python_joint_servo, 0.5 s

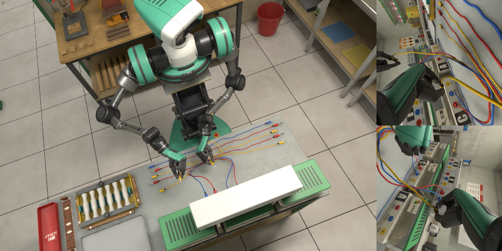R joints 35 56 -30 118 46 -48 -45, 567 -212 263, 80 -25 -55, 30 95 0, 0, tips 12 38 123, 23 56 126, 7 45 62, -10 43 56, -22 42 51. L joints 19 12 -50 107 -16 -52 -31, 505 -46 106, 81 27 -52, -32 95 -1, 0, tips 14 -37 124, 16 -57 126, 7 -45 62, -10 -43 56, -22 -42 51. Torso joints 335. Base. Camera 927 -148 1370, -46 4 -88, 33 94 -12
right.servo_j([0.617, 0.981, -0.520, 2.064, 0.808, -0.846, -0.791])
right.gripper.move(0.000)
right.move_thumb(0.012, 0.038, 0.123)
right.move_index(0.023, 0.056, 0.126)
right.move_middle(0.007, 0.045, 0.062)
right.move_ring(-0.010, 0.043, 0.056)
right.move_little(-0.022, 0.042, 0.051)
left.servo_j([0.337, 0.204, -0.867, 1.862, -0.277, -0.905, -0.535])
left.gripper.move(0.000)
left.move_thumb(0.014, -0.037, 0.124)
left.move_index(0.016, -0.057, 0.126)
left.move_middle(0.007, -0.045, 0.062)
left.move_ring(-0.010, -0.043, 0.056)
left.move_little(-0.022, -0.042, 0.051)
torso.move(0.335)
base.move(0.000, 0.000, 0.000)

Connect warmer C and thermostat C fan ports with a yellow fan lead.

right.servo_j([0.853, 0.802, -0.648, 1.682, 1.232, -0.792, -1.344])
right.move_thumb(0.024, 0.054, 0.118)
right.move_index(0.020, 0.035, 0.117)
right.move_little(-0.021, 0.041, 0.051)
left.servo_j([0.700, 0.254, -0.983, 1.411, 0.273, -0.509, -0.778])
left.move_thumb(0.017, -0.054, 0.117)
left.move_index(0.019, -0.040, 0.119)
left.move_ring(-0.011, -0.043, 0.056)
left.move_little(-0.021, -0.042, 0.051)
